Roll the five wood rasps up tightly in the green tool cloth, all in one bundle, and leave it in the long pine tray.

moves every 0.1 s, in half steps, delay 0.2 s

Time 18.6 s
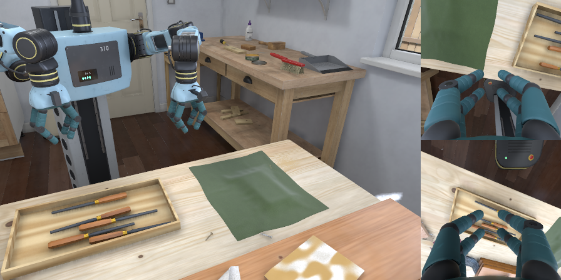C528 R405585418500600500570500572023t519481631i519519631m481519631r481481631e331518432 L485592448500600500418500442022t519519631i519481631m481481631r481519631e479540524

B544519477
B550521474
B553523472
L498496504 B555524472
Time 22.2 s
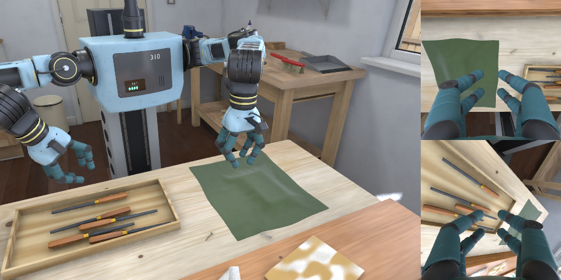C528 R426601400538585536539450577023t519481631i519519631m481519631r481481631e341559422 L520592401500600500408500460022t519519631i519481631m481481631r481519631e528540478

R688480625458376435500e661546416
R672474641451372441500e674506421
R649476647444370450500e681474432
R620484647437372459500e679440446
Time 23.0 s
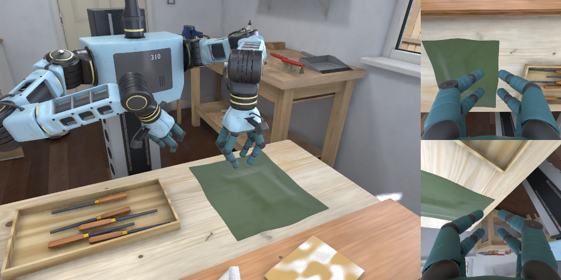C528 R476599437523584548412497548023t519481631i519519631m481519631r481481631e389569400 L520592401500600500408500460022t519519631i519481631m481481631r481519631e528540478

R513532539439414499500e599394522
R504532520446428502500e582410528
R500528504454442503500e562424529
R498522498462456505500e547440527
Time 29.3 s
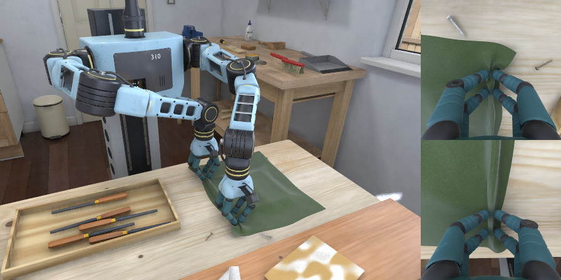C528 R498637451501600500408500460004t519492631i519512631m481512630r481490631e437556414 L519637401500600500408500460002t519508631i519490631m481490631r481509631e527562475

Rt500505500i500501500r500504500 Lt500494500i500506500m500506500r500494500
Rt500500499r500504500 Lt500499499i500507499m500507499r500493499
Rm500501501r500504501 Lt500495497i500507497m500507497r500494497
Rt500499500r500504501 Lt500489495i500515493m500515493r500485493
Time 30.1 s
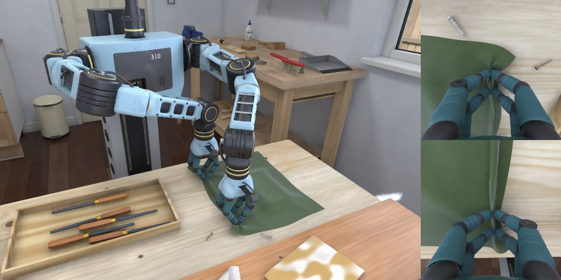C528 R498637452500600500408500460000t519495631i519511631m481514631r481498631e437556414 L519637401500600500408500460000t519506632i519492633m481492633r481508633e527562475

Rr500517490
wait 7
R498498500 L500500502
R500488500 L502490502
R504478502 L506482503
R506470503 L506472503
R505472505 L505472505
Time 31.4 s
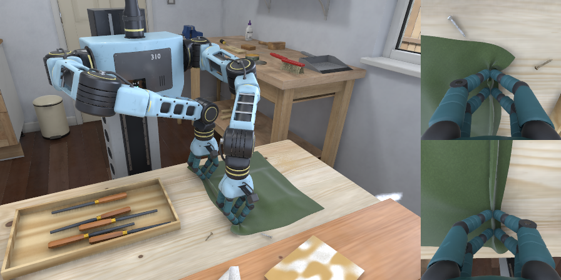C528 R498637451500600500408500460000t519496631i519511631m481513630r481497630e437556414 L519637401500600500408500460000t519506632i519492633m481492633r481507633e527562475

hold
hold
L500496502
hold
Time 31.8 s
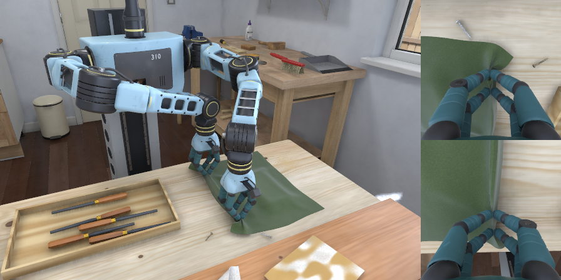C528 R499633452500600500408500460000t519496631i519511631m481513630r481497630e437554414 L520633401500600500408500460000t519505632i519492633m481492633r481507633e528560476

hold
hold
hold
R495474507 L495474509
R492446515 L492446515
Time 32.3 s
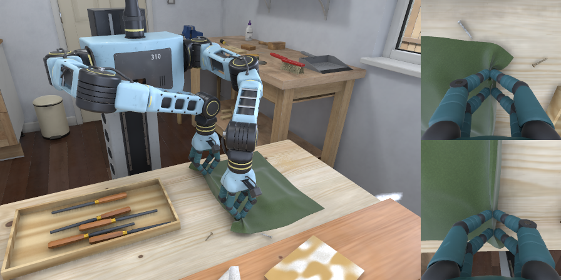C528 R499632452500600500408500460000t519496631i519511631m481513630r481497630e437554414 L520632401500600500408500460000t519505632i519492633m481492633r481507633e528560476

R488424522 L486424522
R483416526 L483416526
R477416529 L477414531
R471418530 L470416534
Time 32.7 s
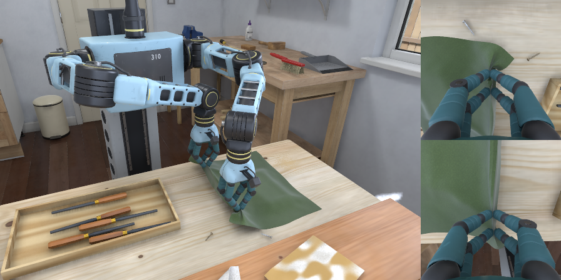C528 R498625454501600500408501461000t519496631i519511631m481513630r481497630e436551413 L519625403500600500408500460000t519505632i519492633m481492633r481507633e531556477

R457432529 L457428531
R446450523 L445448525e498464504
R437486510500500502500 L437484510
R435522494 L435520494
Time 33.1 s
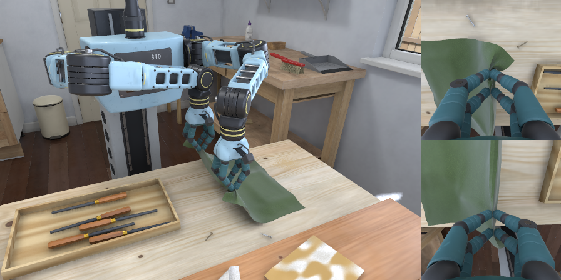C528 R493612458501600500408501461000t519496631i519511631m481513630r481497630e434545413 L515613408500600499408500460000t519505632i519492633m481492633r481507633e535549481

R435548482 L438548483
R441560477e460518472 L441562479
R447562480e465520476 L447562480
R454562483e472520481 L452560484
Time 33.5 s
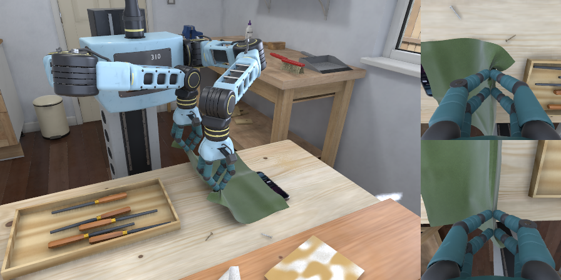C528 R484615457501600500408500461000t519496631i519511631m481513630r481497630e428544409 L505615407500600500408500460000t519505632i519492633m481492633r481507633e532548479

R458560487e476522485 L458558485
R462558486 L462558486
R466552488 L468552488
R473546489 L473546491
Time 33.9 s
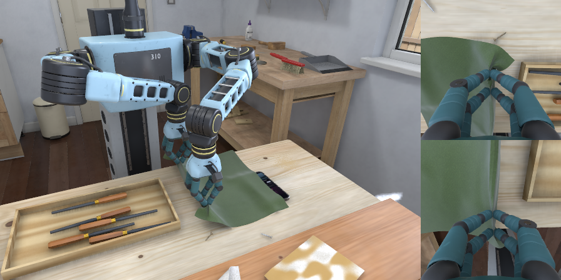C528 R476625454500600500408500461000t519496631i519511631m481513630r481497630e423547406 L498625404500600501408500460000t519505632i519492633m481492633r481507633e526553474

R479540494 L481540494
R488536497 L488536497
R496534500 L496532500
R502530502 L500528502
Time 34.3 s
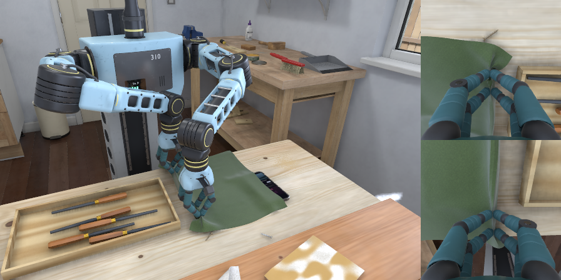C528 R472633453500600500408500460000t519496631i519511631m481513630r481497630e420550404 L493633402500600501408500460000t519505632i519492633m481492633r481507633e521558471

R502520504 L502520504
hold
hold
hold
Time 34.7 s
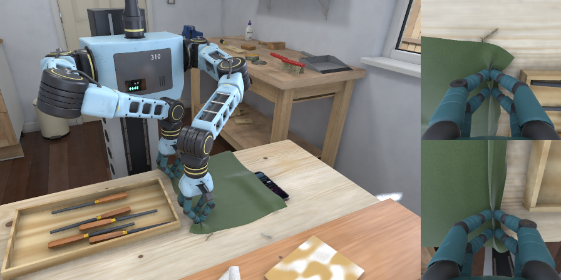C528 R472637453500600500408500460000t519496631i519511631m481513630r481497630e421553404 L493637402500600500408500460000t519505632i519492633m481492633r481507633e520560471

R500502500
hold
Rt500513493r500516490 Lt500484492i500524487
R498502500t500506496i500488494m500488495r500508494 L498504502t500492494i500515491m500515491r500485491
R496502498t500493499i500501499m500500499r500493499 L496502500t500506498i500499497m500499497r500501497
R494502497t500484500i500510500m500508501r500483501 L494502499t500515499i500488498m500488498r500513498
R492500497t500483500i500512501m500511501r500481501 L492500499t500516500i500485499m500485499r500515499
R492500499t500483501i500514502 L490498499t500513500m500485500
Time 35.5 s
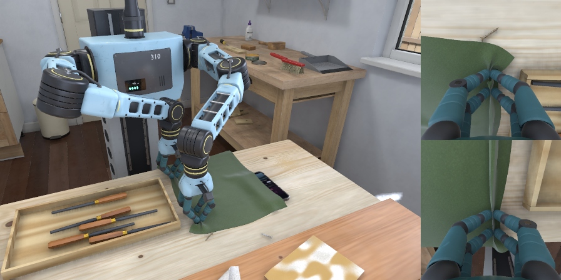C528 R472637453500600500408500460000t519495630i519510630m481512630r481496630e421553404 L493637402500600500408500460000t519506631i519492632m481492632r481508632e520561471

R492500499t500488501i500511501m500508501r500488501 L492498499t500509500m500492500
R492500499t500497501i500508501m500506501r500492501 L492498499t500504500i500498500m500498500r500502500
R492502497i500502500m500501500r500498500 L492498499t500500501
R490502497t500507499i500491498m500492498r500509498 L492498499t500497500i500505499m500505499r500495499
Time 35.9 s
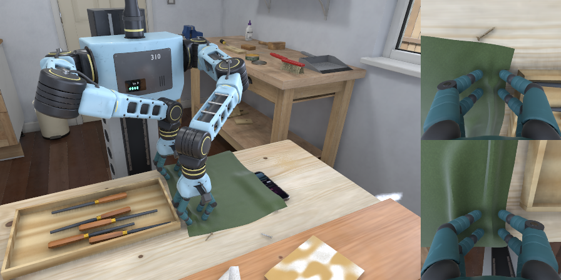C528 R471637452500600500408500460029t519476631i519521631m481521631r481479631e420553404 L492637402500600500408500460028t519522631i519478631m481478631r481521631e519561470

R490500497t500511497i500482495m500483495r500518495 L492498499t500491498i500513497m500512497r500488497
R492490499t500513496i500479493m500480493r500522493 L494488499t500487496i500519494m500519494r500481494
R496476500i500485495m500486495r500515495 L496474500t500501500i500497501m500497501r500503501
R500452502t500494503i500511504m500511504r500489504 L500452502t500505502
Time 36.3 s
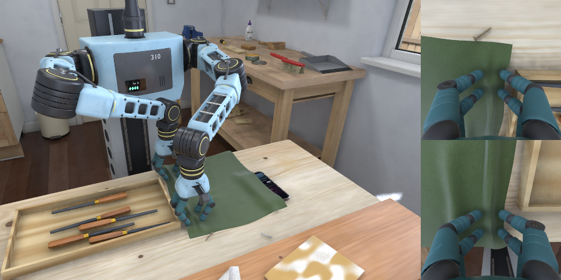C528 R470637451500600500408500460021t519480630i519517629m481517629r481483630e419553403 L491637401500600500408500460023t519521631i519482630m481481630r481518630e517561470

R504432503t500491503m500516505r500484505 L503432506
R504416503m500517505r500482505 L505416505
R504414503i500508502m500508502r500492502 L505412505
R502434504m500502500r500498500 L504434503
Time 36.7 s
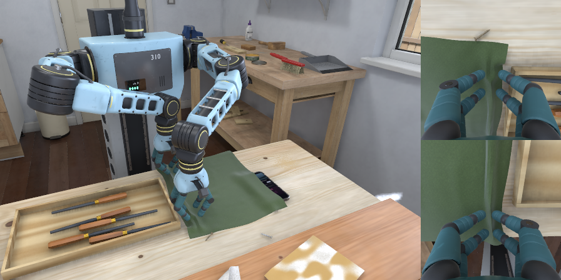C528 R469631451500600500408500461016t519482630i519514629m481515629r481485630e417550403 L491631401500600500408500460023t519520631i519481631m481481631r481519630e518558470

R502462504m500499500 L502462504
hold
Rm500499500r500501500 L500494502
hold
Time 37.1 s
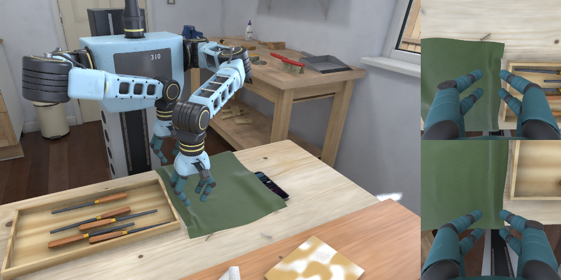C528 R470620452500600500408500460027t519479631i519521631m481523631r481477631e415545403 L491620401500600500408500460026t519521631i519479631m481479631r481521631e520552471

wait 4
R500500502
hold
hold
R475502463500534500500t500501500i500497499m500496499r500504499e454492487 L520494534500484500500t500497499i500504499m500503499r500497499
R449506424500568500500t500506499i500490497m500490497r500510497 L542488567500468498500t500493498i500509498m500509498r500491498
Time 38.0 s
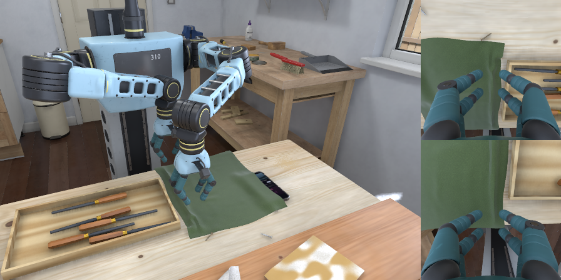C528 R470620452500600500408500460027t519479631i519521631m481522631r481478631e415544403 L491619401500600500408500460026t519521631i519479631m481479631r481521631e520552471

R426508390500596500500t500502500i500496499m500496499r500504499 L560482596500456500500t500497499i500504499m500504499r500497499
R417510379500608500500t500506498i500490497m500490497r500510497 L565480607500450500500t500495499i500508498m500508498r500492498
R413510375500612502500t500499501i500503502m500503502r500497502 L565478609500448502500t500503501i500496501m500497501r500503501
R413512375498614502500 L568478611502446500500e583468591
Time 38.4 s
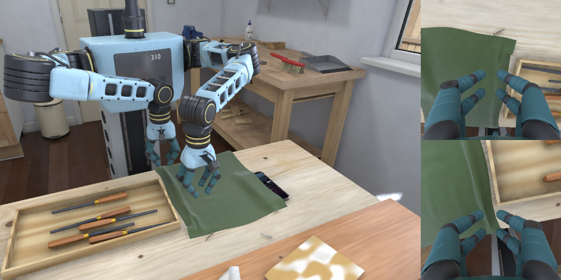C528 R465621443501600500401501486018t519482630i519516630m481516630r481484630e405544400 L496618408500600499414500449016t519516630i519484630m481484630r481516630e529549477

R412512373498614502500m500505502 L568480611502446500500r500505502e574470594
R412512373498614502500i500503501r500497501 L568480611504446502500e566472599
R412510373498614502500 L568480611502446502500
R415510379498608502500 L568480611504448502500
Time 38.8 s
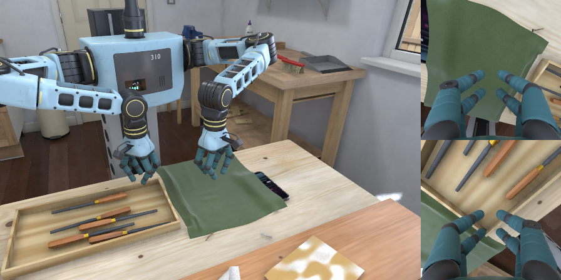C528 R451622423501600501411500545020t519481631i519517631m481518631r481483631e381546400 L507615425500600498432499427021t519519631i519482631m481482631r481518630e544544491

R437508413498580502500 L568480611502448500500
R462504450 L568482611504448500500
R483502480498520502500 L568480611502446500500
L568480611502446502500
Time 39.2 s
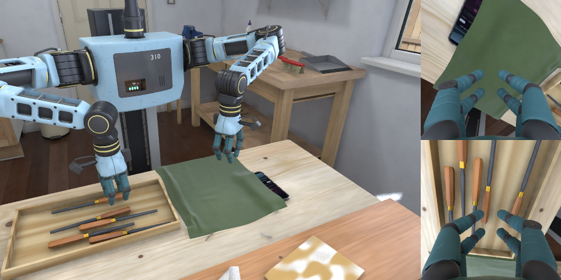C528 R439624404501600501450500587021t519481631i519518631m481518631r481482632e364550405 L517612442500600499455499411022t519519631i519481631m481481631r481519631e553541508

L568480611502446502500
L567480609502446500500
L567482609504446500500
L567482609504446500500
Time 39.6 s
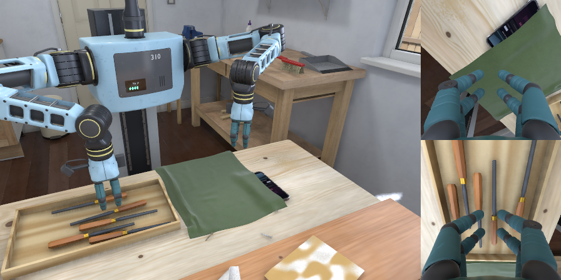C528 R437624401500600500458500591021t519481631i519518631m481518631r481482632e362550406 L528609458500600498483498402022t519519631i519481631m481481631r481519631e558542529

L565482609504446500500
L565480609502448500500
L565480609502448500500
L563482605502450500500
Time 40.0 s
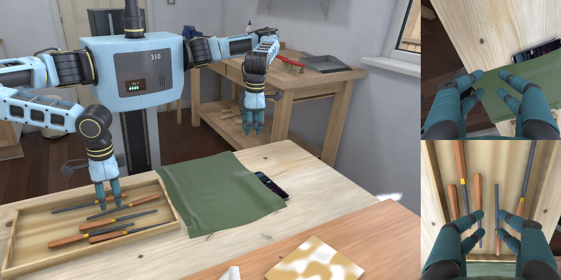C528 R437624401500600500458500591021t519481631i519518631m481518631r481482632e363550406 L539606475500600499512499401022t519519631i519481631m481481631r481519631e557548550

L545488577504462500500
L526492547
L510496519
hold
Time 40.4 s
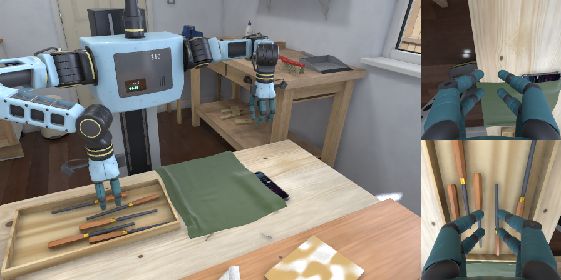C528 R437624402500600500458500591021t519481631i519518631m481518631r481482632e363550406 L549603491500600498537499407022t519519631i519481631m481481631r481519631e550556568

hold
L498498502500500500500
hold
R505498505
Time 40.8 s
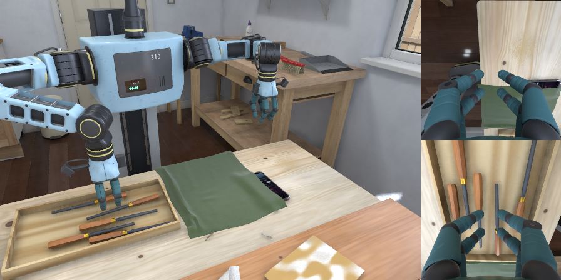C528 R437624401500600500458500591021t519481631i519518631m481518631r481482632e363550406 L550603493500600500541500409022t519519631i519481631m481481631r481519631e550557569

R533498526500498500500e538488483
R567500552500496500500e575482471
R595500573500492500500e611478465 L500500502
R602500580500492500500
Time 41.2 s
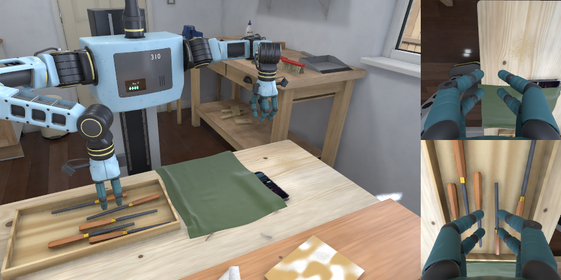C528 R438624402500600500458500591021t519481631i519518631m481518631r481482632e364550405 L550603493500600500541500409022t519519631i519481631m481481631r481519631e550557569

R576498563
R543498539
hold
hold
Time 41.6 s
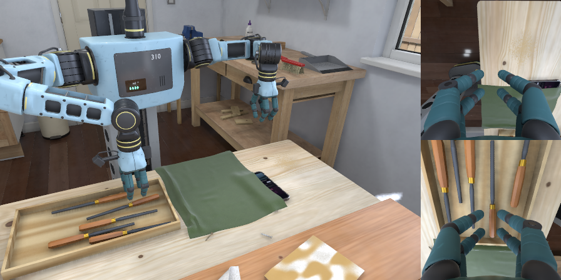C528 R453624413499600499454500589021t519481631i519518631m481518631r481482632e381547400 L551603493500600500541500409022t519519631i519481631m481481631r481519631e550557569

hold
hold
hold
hold
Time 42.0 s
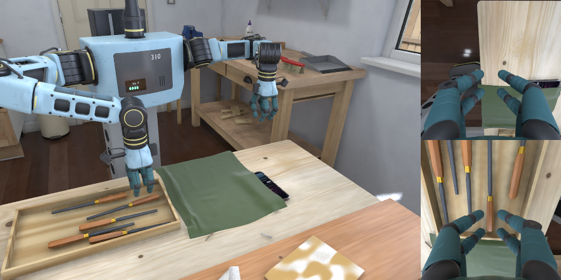C528 R455624415500600500454500589021t519481631i519518631m481518631r481482632e383547400 L550603493500600500541500409022t519519631i519481631m481481631r481519631e549557569

R498498498
hold
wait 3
R500520500t500497500i500503500m500503500r500497500
R502538500500498500500
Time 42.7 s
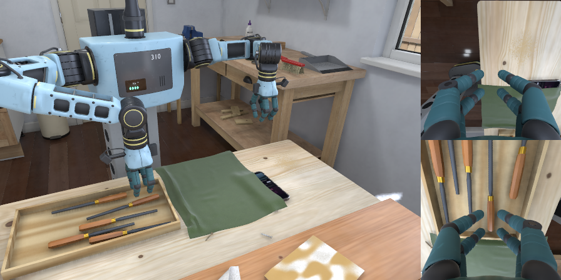C528 R455624415500600500454500589021t519481631i519518631m481518631r481482632e383547400 L550603493500600500541500409022t519519631i519481631m481481631r481519631e549557569

R502548502
R500546502
R498542502
R498536500
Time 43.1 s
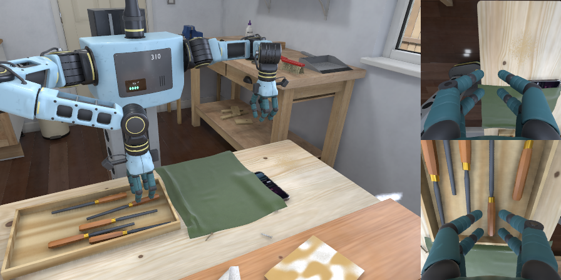C528 R455630415499600500453500588027t519478631i519521631m481521631r481479632e385549399 L550603493500600500541500409022t519519631i519481631m481481631r481519631e549557569

R496526500
hold
R498506502
hold
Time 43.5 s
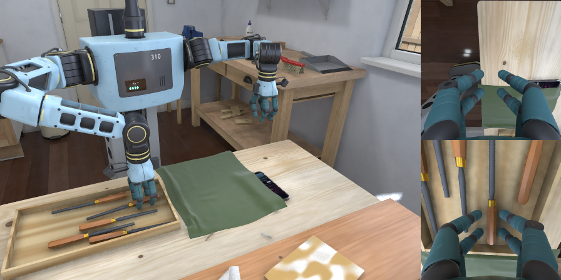C528 R455635415500600500453500588027t519478631i519521631m481521631r481479632e386551399 L550603493500600500541500409022t519519631i519481631m481481631r481519631e549557569

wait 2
R498500500t500506500i500494500m500495500r500506500
hold
Ri500494500m500495500r500506500
Rt500506500i500494500m500495500r500506500
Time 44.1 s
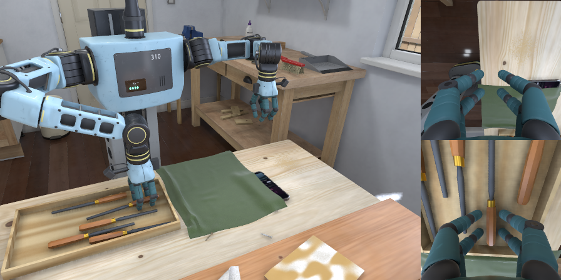C528 R455635415500600500453500588026t519479631i519521631m481521631r481479632e386552399 L550603493500600500541500409022t519519631i519481631m481481631r481519631e549557569

Rt500506500i500494500m500495500r500506500
Rt500503500i500497500m500495500r500506500
Rt500503499i500495498m500496499r500505498
Rt500506497i500489495m500491496r500509495
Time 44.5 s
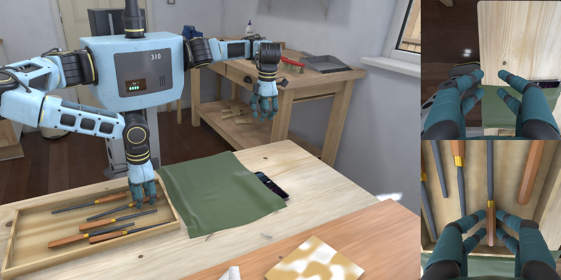C528 R455635415500600500453500588013t519486632i519515632m481516632r481485632e386552399 L550603493500600500541500409022t519519631i519481631m481481631r481519631e549557569

Rt500509496i500485493m500486494r500514493
Rt500509496m500486494
hold
hold
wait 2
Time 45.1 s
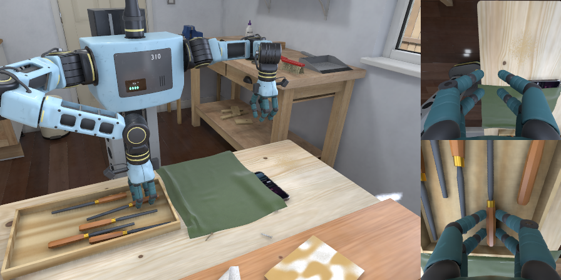C528 R455635415500600500453500588011t519487631i519514631m481514631r481486631e386552399 L550603493500600500541500409022t519519631i519481631m481481631r481519631e549557569

R498492500
R498476500
R502452504
R511422511e502466504
R538418528500502500500e532460502
R577436555e587466502
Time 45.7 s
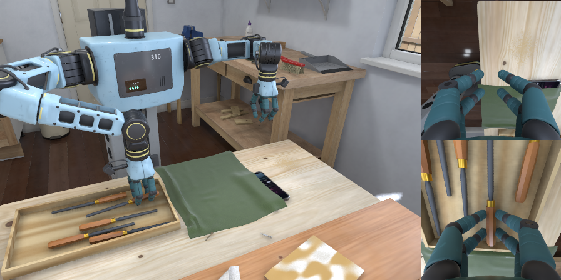C528 R455631415500600500453500588011t519487631i519514631m481514631r481486631e385551399 L550603493500600500541500409022t519519631i519481631m481481631r481519631e549557569

R610464580500504500500e629482505
R632484595500504500500e657492516
R639494602500506500500e665500531
R642498606
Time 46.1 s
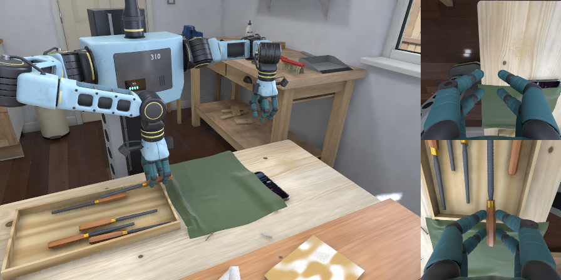C528 R467622423499600499454500589011t519487631i519514631m481514631r481486631e395545399 L550603493500600500541500409022t519519631i519481631m481481631r481519631e549557569

R642500606502504498500
R642500606502504496500
R637506602502504496500
R628518595500504496500
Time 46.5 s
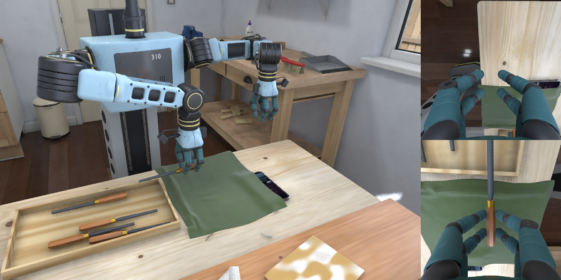C528 R490621439498600500457500590011t519487631i519514631m481514631r481486631e421546405 L550603493500600500541500409022t519519631i519481631m481481631r481519631e550557569

R602542576500504496500
R564570551
R531580524
R509572509
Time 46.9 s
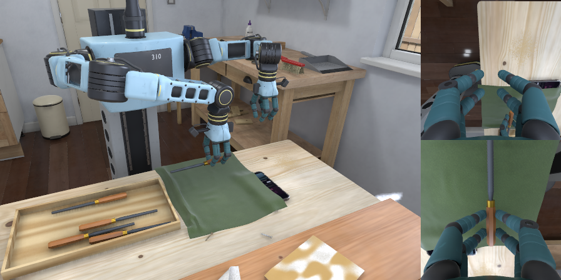C528 R509625453498600500459499591011t519487631i519514631m481514631r481486631e442551418 L551603493500600500541500409022t519519631i519481631m481481631r481519631e550557569

R500550502
hold
hold
hold
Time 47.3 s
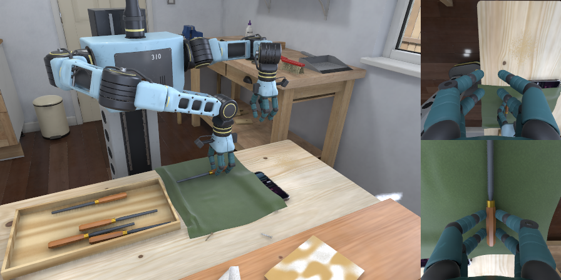C528 R512636455500600500459500591011t519487631i519514631m481514631r481486631e446557423 L550603493500600500541500409022t519519631i519481631m481481631r481519631e550557569

R498500498
hold
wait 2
Rt500506498i500489496m500490496r500509497
R498496500t500502499i500496499m500496499r500503499
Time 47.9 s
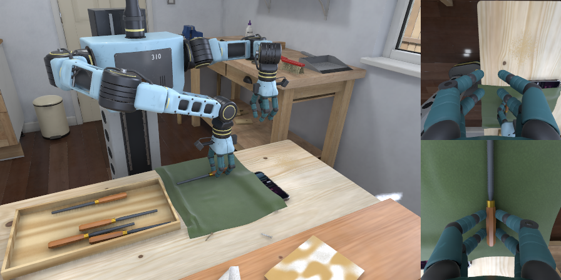C528 R512637454500600500459500591011t519487631i519514631m481514631r481486631e446558423 L550603493500600500541500409022t519519631i519481631m481481631r481519631e550557569

R498484500t500499500i500501500m500501500r500499500
R498470500t500497500i500503500m500503500r500497500
R496440498t500496500i500504500m500504500r500496500
R487420493
R458422471
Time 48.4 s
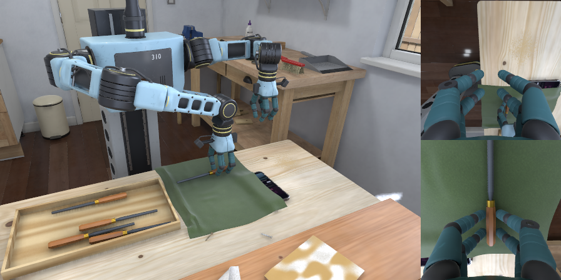C528 R512634454500600500459500591016t519484631i519516632m481516631r481484631e446557423 L550603493500600500541500409022t519519631i519481631m481481631r481519631e550557569

R423442445
R394468420500502502500
R376486406
R369498401
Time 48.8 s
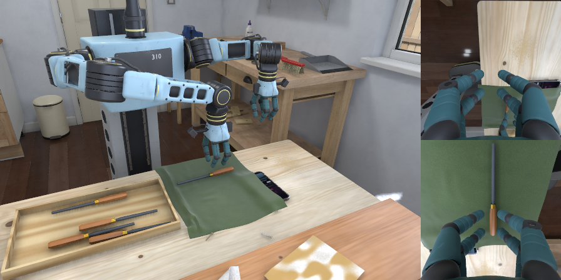C528 R505623449501600499459501591021t519482631i519518632m481519631r481481631e440550417 L551603493500600500541500409022t519519631i519481631m481481631r481519631e550557569

R367502401500502502500
R365504401e359486446
R365504401500502502500e354488459
R365504401500502502500
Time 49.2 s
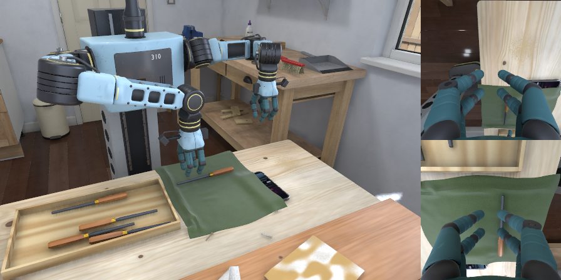C528 R486622434501600500460501592021t519482631i519519632m481519631r481481631e421547405 L550603493500600500541500409022t519519631i519481631m481481631r481519631e549557569

R365504401
R365506401500502502500
R365506401500502502500
R365506401
